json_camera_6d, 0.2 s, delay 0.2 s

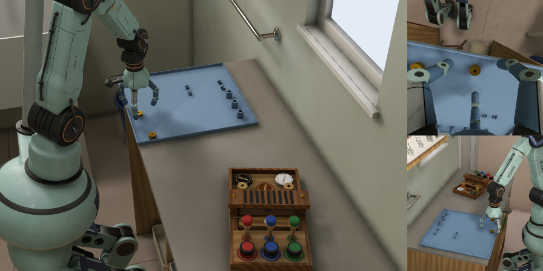R -215 -96 1990, 0 79 61, 5 -61 79, 90, tips 0 -53 147, 46 27 146, -46 27 146. Base. Camera 1189, 0 -79 -61
{"arm": {"position": [-0.215, -0.096, 1.990], "rotation": [-0.999, -0.031, 0.041, 0.051, -0.614, 0.788], "gripper": 0.090, "thumb": [0.000, -0.053, 0.147], "index": [0.046, 0.027, 0.146], "middle": [-0.046, 0.027, 0.146]}, "base": [0.000, 0.000, 0.000]}

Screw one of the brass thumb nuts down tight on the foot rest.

{"arm": {"position": [-0.214, -0.095, 1.991], "rotation": [-0.999, -0.031, 0.040, 0.051, -0.615, 0.787], "gripper": 0.064, "thumb": [0.000, -0.039, 0.147], "index": [0.034, 0.020, 0.146], "middle": [-0.035, 0.020, 0.146]}, "base": [0.000, 0.000, 0.000]}
